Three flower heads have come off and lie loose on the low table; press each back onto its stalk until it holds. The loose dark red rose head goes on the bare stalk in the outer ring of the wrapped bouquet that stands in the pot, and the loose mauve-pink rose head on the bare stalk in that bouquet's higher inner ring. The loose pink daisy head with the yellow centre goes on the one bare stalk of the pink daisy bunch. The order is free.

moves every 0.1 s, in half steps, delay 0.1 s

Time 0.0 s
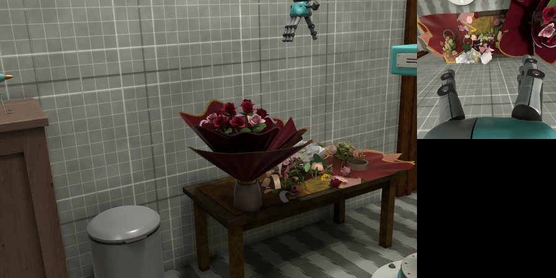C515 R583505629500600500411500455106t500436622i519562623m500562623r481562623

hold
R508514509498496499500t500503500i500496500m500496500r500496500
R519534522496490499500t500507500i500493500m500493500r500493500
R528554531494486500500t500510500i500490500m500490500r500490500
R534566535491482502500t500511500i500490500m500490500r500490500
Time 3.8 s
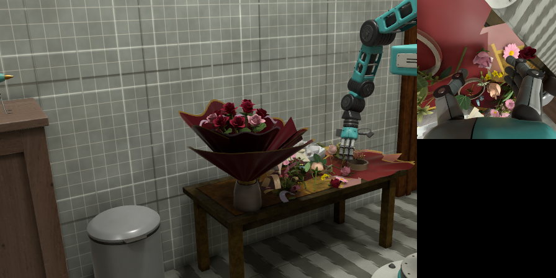C515 R633630643482593468459463417063t500460622i519538623m500538623r481538623

R495542490
R496534493
R497520497
hold
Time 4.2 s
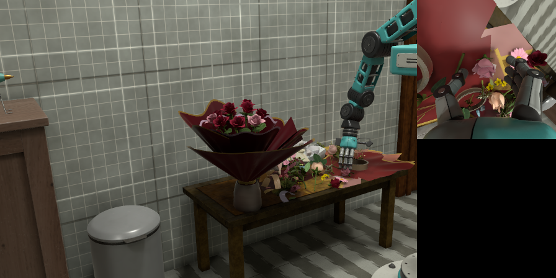C515 R632639641482593468459463417063t500460622i519538623m500538623r481538623

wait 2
Rt500502500i500498500m500498500r500498500
Rt500505500i500495500m500495500r500495500
Rt500509500i500492500m500492500r500492500
Rt500511500i500489500m500489500r500489500
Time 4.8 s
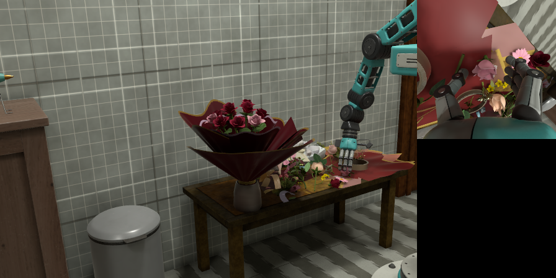C515 R632640641482593468459463417060t500461622i519537623m500537623r481537623

Rt500512500i500488500m500488500r500488500
Rt500512500i500488500m500488500r500488500
Rt500512500i500489500m500489500r500489500
Rt500503499i500499499m500498499r500499499
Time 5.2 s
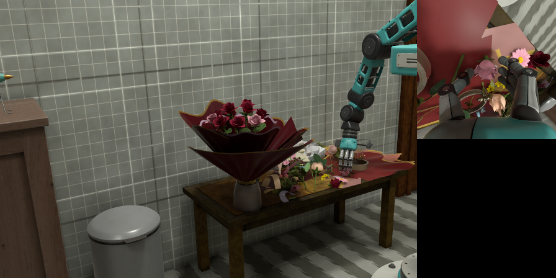C515 R632640641482593468459463416038t500472622i519525623m500525623r481525623

Rt500507498i500499499m500495498r500499499
Rt500512495i500498498m500492497r500497498
Rt500513496
Rt500514496i500494499m500488498r500493499
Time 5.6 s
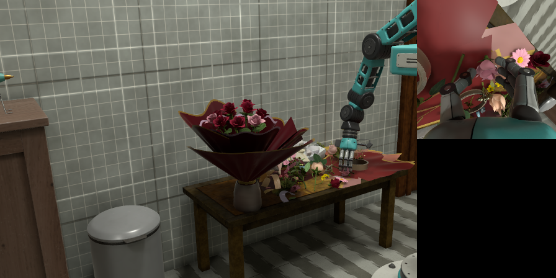C515 R632640641482593468459463416035t500475621i519521622m500525623r481521623

Rm500487497
hold
Rt500513496i500494499m500487497r500493498
Rt500514496m500487497
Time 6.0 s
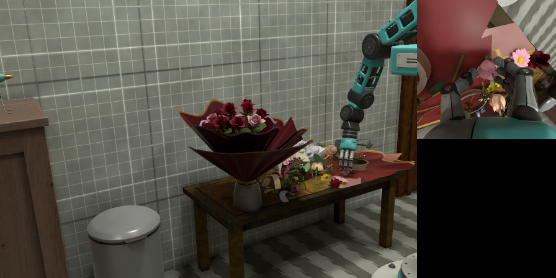C515 R632640641482593468459463416031t500478621i519518622m500524623r481519623

R500498500t500515495i500494498m500487497r500493498
R499492502i500494498
R495472509t500515495i500493498m500487497
R492448521
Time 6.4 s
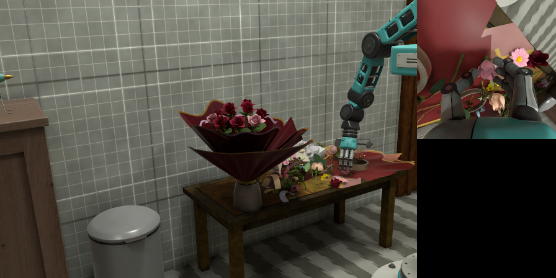C515 R632638641482593468459463417028t500479621i519517622m500522623r481517622

R486430525
R482422526500498500500
R478414525502498501500
R472406523504498501500
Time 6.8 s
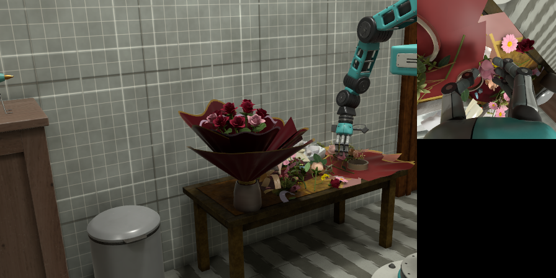C515 R629622647482593469460464416026t500480621i519517622m500520623r481515622

R465400521504498501500t500514495i500493498m500488497r500496499
R458396517506498502500
R449394510506496502500
R442396506508496502500
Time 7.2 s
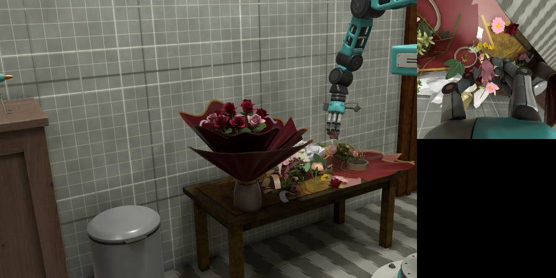C515 R620600651481594473461467414023t500481621i519516622m500519623r481514622

R431392501509494505500
R424394497510494507500t500514496i500492498m500489497
R416400488510494507500
R408404481510494507500
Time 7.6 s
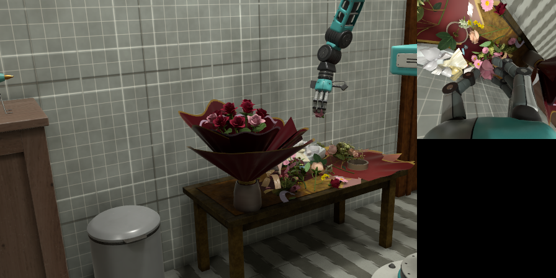C515 R604576650478595479466473410022t500482621i519515622m500519623r481514621

R401410475510494509500t500514495i500492497m500488496r500496499
R394412469511494512500
R388416461511492514500
R386422456511492514500
